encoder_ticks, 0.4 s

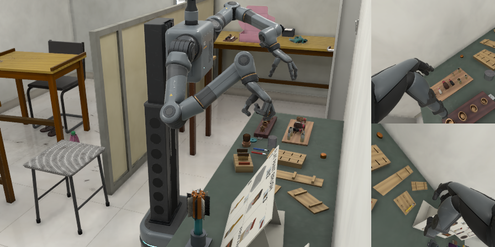R joints -1 42 8 137 20 -110 15, 422 -416 288, -19 -34 -92, 97 -18 -14, 29, tips 17 15 109, 27 78 109, 6 44 75, -13 40 67. L joints 60 100 -63 126 -99 43 -137, 472 193 284, -3 -16 -99, -98 18 0, 96, tips 17 13 122, 29 -106 123, 6 -107 125, -18 -107 121. Torso joints 719. Base. Camera 583 -1856 885, -27 88 -39, 96 29 -1
2032,2524,2139,3612,2275,792,2221,29,17,15,109,27,78,109,6,44,75,-13,40,67,2729,3190,1328,3487,921,2534,490,96,17,13,122,29,-106,123,6,-107,125,-18,-107,121,719,0,0,2048

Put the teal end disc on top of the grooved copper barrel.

2082,2482,1947,3634,2187,772,2351,30,17,14,109,27,78,109,6,44,75,-13,40,67,2729,3190,1328,3486,922,2533,489,96,17,13,122,29,-106,124,6,-107,125,-18,-107,121,719,0,0,2048
